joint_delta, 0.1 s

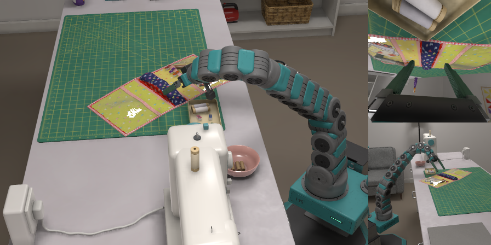R joints 87 5 -22 2 14 36 52, 427 -434 962, -12 -71 -69, 99 -16 0, 80. Torso joints 215. Camera 1549 587 1975, -59 -52 -61, -65 76 -2

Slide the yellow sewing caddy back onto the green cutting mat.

R487493497517515488494500
